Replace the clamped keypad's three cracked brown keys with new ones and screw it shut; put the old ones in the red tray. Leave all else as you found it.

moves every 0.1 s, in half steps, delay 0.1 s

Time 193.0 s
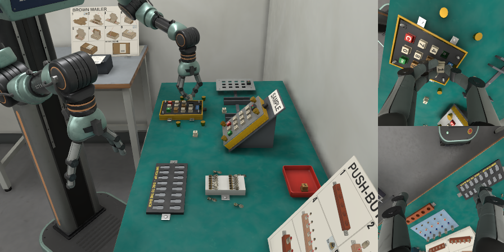C532 R437616401500600500559500581126t500425646i512574647m488574647e376583447 L492647550500600500596500528010t500514645i512487647m488486647e435567602

L502518518500550500500
L499528506500530498500
L496526501500514498500
hold
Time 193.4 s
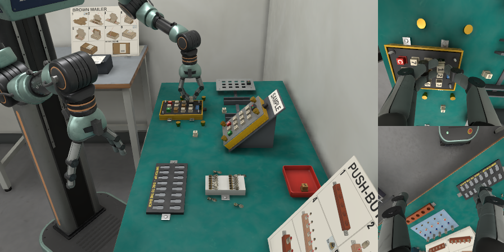C532 R437616401500600500559500581126t500425646i512574647m488574647e376583447 L492652554500600500600500496010t500514645i512487647m488486647e435566603

L498500500
L498498500500500500500
hold
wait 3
L498502498500508500500
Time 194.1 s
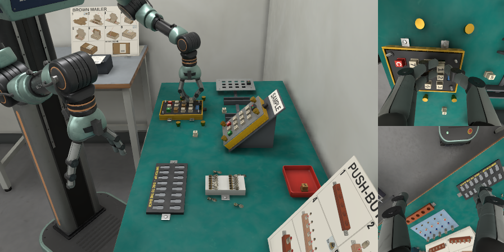C532 R437616401500600500559500581126t500425646i512574647m488574647e376583447 L492653554500600500600500495010t500514645i512487647m488486647e435567602

L498506500500514500500
L498506500500510500500
hold
L498502498
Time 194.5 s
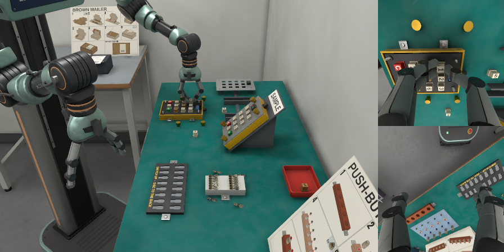C532 R437616401500600500559500581126t500425646i512574647m488574647e376583447 L492654554500600500599500488010t500514645i512487647m488486647e434568601

L498504500
L498504500
L498504500
hold
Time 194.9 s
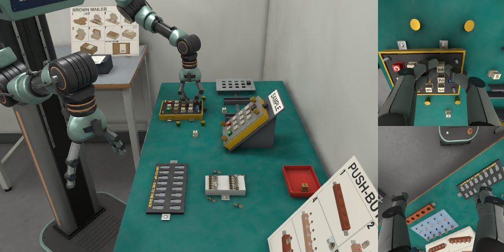C532 R437616401500600500559500581126t500425646i512574647m488574647e376583447 L492655554500600500599500488010t500514645i512487647m488486647e434569600

hold
Lt500497499i500503498
hold
Lt500498499i500502499m500502499
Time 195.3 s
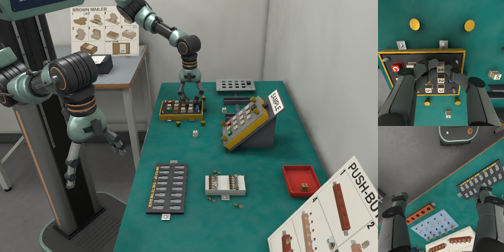C532 R437616401500600500559500581126t500425646i512574647m488574647e376583447 L492656554500600500599500488010t500514645i512487646m488487647e434569600

Lt500499500i500500501m500501500
Lt500501500i500499501m500499500
Lt500502500i500497500m500497500
Lt500502500
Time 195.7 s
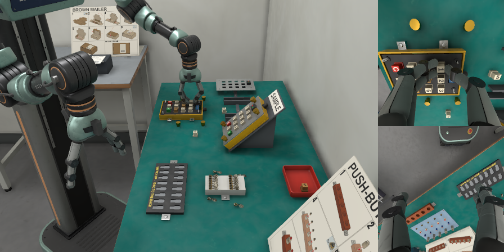C532 R437616401500600500559500581126t500425646i512574647m488574647e376583447 L492656554500600500599500488012t500515646i512486647m488486647e434569600

Li500498500
hold
L498496500m500498501
L498492500
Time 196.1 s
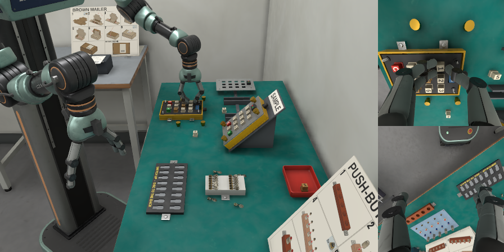C532 R437616401500600500559500581126t500425646i512574647m488574647e376583447 L492656554500600500599500488015t500517646i512484646m488485646e434569600

L498486498
L498480498m500499500
L495476497
L490474494500498500500t500501500
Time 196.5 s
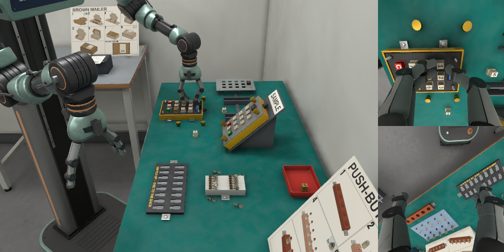C532 R437616401500600500559500581126t500425646i512574647m488574647e376583447 L492653554500600500599500488016t500517646i512484647m488483647e435568601

L478482482500494500500
L467492472500492500500
L464498469500492500500
L470498474500494500500
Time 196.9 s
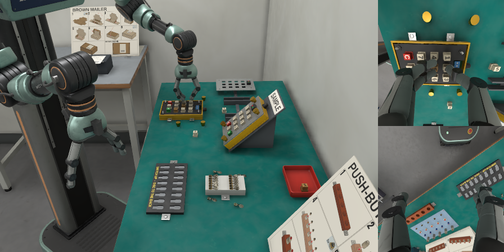C532 R437616401500600500559500581126t500425646i512574647m488574647e376583447 L488650549500600500600500493017t500518646i512484647m488483647e432568602

L480498484
hold
hold
hold
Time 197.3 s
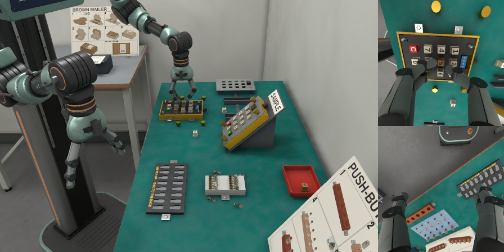C532 R437616401500600500559500581126t500425646i512574647m488574647e376583447 L484650546500600500600500495017t500518646i512484647m488483647e429571599

hold
hold
hold
L496510501500498498500t500497499i500502499m500502499
L497524503t500496499m500503499
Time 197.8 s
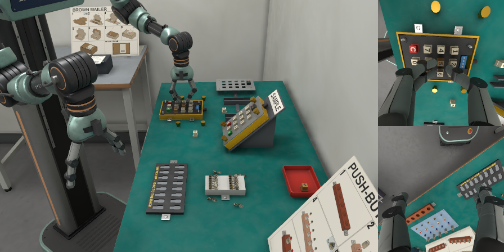C532 R437616401500600500559500581126t500425646i512574647m488574647e376583447 L485650547500600500600500495017t500518646i512484647m488483647e429571599

L496522501t500498499m500502499
L496514499t500498500i500502500m500502500
L498510500t500501501i500500501m500500501
L498508500i500499501
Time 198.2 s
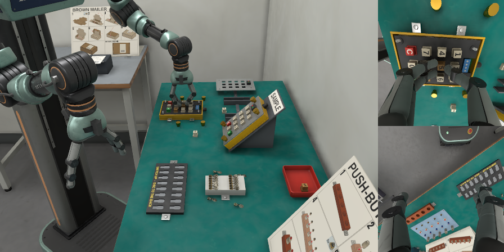C532 R437616401500600500559500581126t500425646i512574647m488574647e376583447 L484655547500600500600500495012t500515645i512486646m488485646e427572597

L498504500
L498502500t500501500
L496502501
Lm500499500
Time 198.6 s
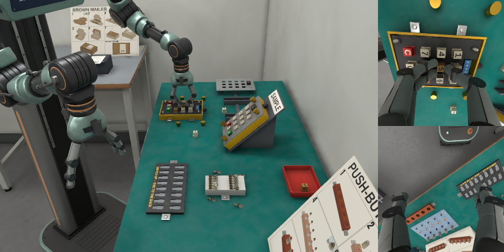C532 R437616401500600500559500581126t500425646i512574647m488574647e376583447 L484656547500600500600500495013t500516646i512486646m488486647e426573596

hold
hold
Lt500495500i500504500m500505500
hold
Lt500501500i500501500m500499500
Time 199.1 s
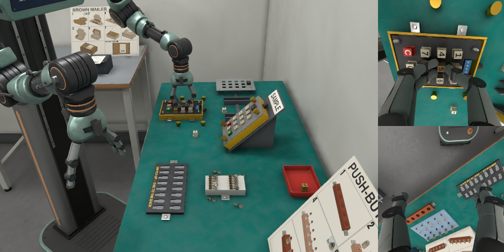C532 R437616401500600500559500581126t500425646i512574647m488574647e376583447 L484656547500600500600500495011t500515646i512487646m488487647e426573596

L498500500t500497498i500501499m500502499
hold
L498496500t500495498i500502499m500503499
L498490500t500496499
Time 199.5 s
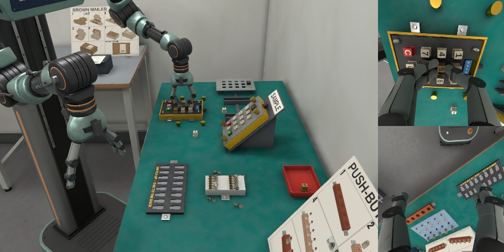C532 R437616401500600500559500581126t500425646i512574647m488574647e376583447 L484656547500600500600500495011t500515645i512487646m488487647e426573596

L498486500
L498484500
L498480500
L500470500500496500500
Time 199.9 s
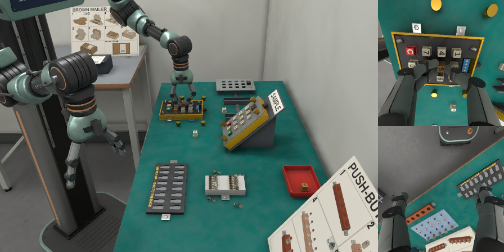C532 R437616401500600500559500581126t500425646i512574647m488574647e376583447 L484654547500600500600500495010t500515645i512487646m488487647e427572597

L502460498500490500500
L513452493500474500500
L530448489500450500500
L548444483500424500500
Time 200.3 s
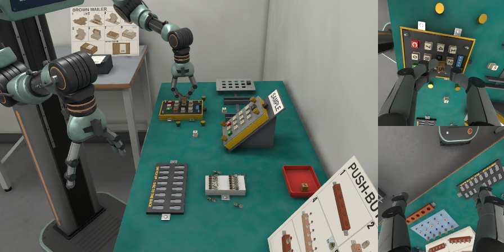C532 R437616401500600500559500581126t500425646i512574647m488574647e376583447 L486645546500600500600500510010t500515645i512487646m488487647e431569601

L562436476500404500500
L570428474500392500500
L570428474500390500500
L570426474500388500500
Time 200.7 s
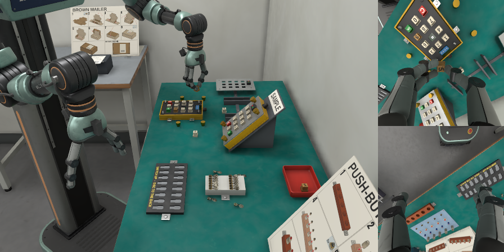C532 R437616401500600500559500581126t500425646i512574647m488574647e376583447 L501631541500600500568500574010t500515645i512487646m488487647e443567599

L568428475500390500500
L568428475500392500500
L564432475500396500500
L558438477500406498500
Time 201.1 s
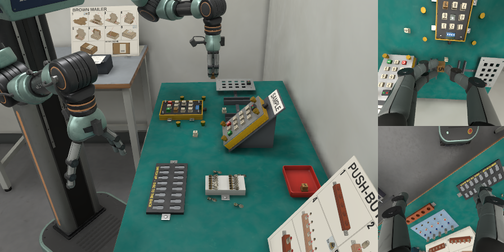C532 R437616401500600500559500581126t500425646i512574647m488574647e376583447 L516616536500600500492500600010t500515645i512487646m488487647e456567590

L543454482500428498500
L526468490500452498500
L509484496
hold
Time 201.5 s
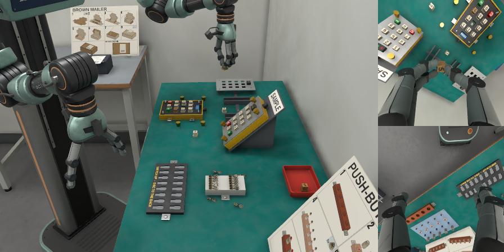C532 R437616401500600500559500581126t500425646i512574647m488574647e376583447 L525607532500600500448500585010t500515645i512487646m488487647e465566582

L496498501500500500500
hold
hold
B503501497
B512503487
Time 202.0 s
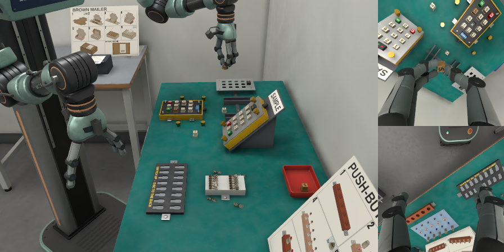C532 R437616401500600500559500581126t500425646i512574647m488574647e376583447 L525607532500600500448500585010t500515645i512487646m488487647e465566581

B524505473
L503502495 B537507459
B547509448
B554511440
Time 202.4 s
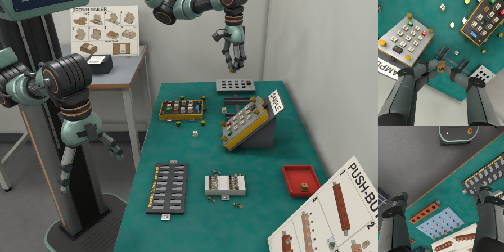C532 R436615394500600499565500576126t500425646i512574647m488574647e380583442 L533607518501600500454501589010t500515645i512487646m488487647e478566570

B557511437
B557511437
B552510442
B546508448
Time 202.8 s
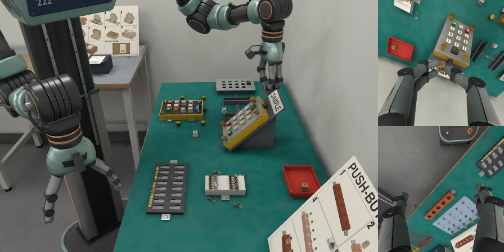C532 R436616371500600500578500563126t500425646i512574647m488574647e389583431 L555608475500600500471500596010t500515645i512487646m488487647e509567538

B537507458
B524505472
B512503486
hold
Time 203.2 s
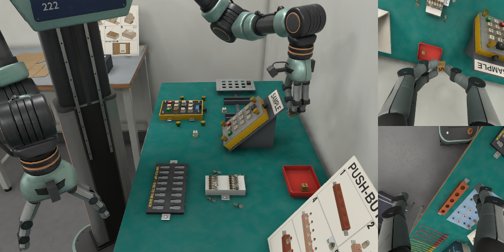C532 R432617356500600500585500552126t500425646i512574647m488574647e392583422 L563608444500600501484499599010t500515645i512487646m488487647e526566514

hold
hold
hold
hold
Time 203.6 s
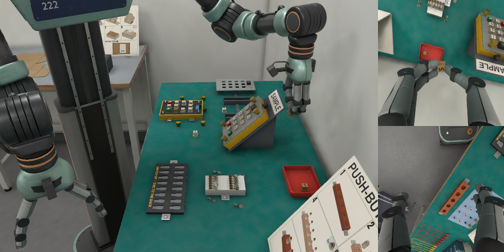C532 R431616357500600500586500552126t500425646i512574647m488574647e393583422 L563607445500600500484500599010t500515645i512487646m488487647e526566513

hold
hold
hold
L502516500500480500500
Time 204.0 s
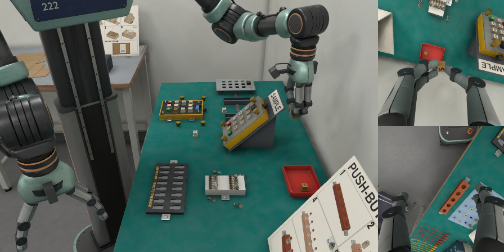C532 R432616356500600500586500552126t500425646i512574647m488574647e393583421 L564607443500600500484500599010t500515645i512487646m488487647e526566512

L508542490500456500500
L516566480500434500500
L521582475500416498500
L521590475500406498500
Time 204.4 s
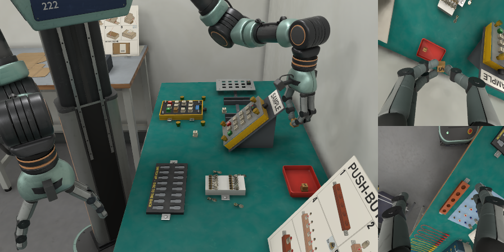C532 R432616357500600500586500552126t500425646i512574647m488574647e393583421 L566616441500600500456500590010t500515645i512487646m488487647e523570507

L521592477500402498500
L522590479500408498500
L520580481500418498500
R498498500 L515560484500436498500
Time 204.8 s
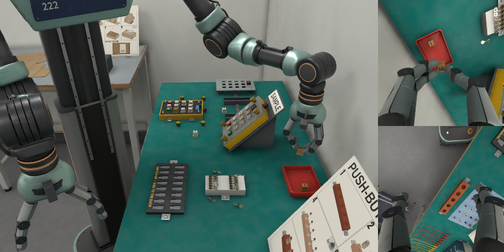C532 R432616356500600500586500552126t500425646i512574647m488574647e393583421 L571637436499600501408499540010t500515645i512487646m488487647e519573496

L510542490499454496500
L505518495497476497500
L500502500
hold
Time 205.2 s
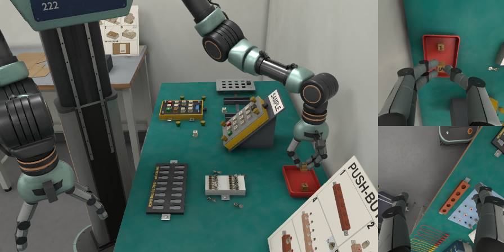C532 R432616356500600500586500552126t500425646i512574647m488574647e393583421 L574647433500600500400500505010t500515645i512487646m488487647e518573489

hold
L500522500500498500500
L502544500500496500500
L500548498500496500500
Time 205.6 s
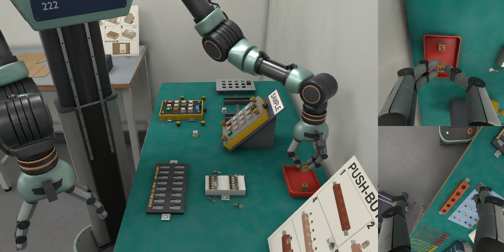C532 R432616356500600500586500552126t500425646i512574647m488574647e393583421 L574649433500600500400500504010t500515645i512487646m488487647e518573488

L498542500500496500500
L498526502
L498514502
L498506500
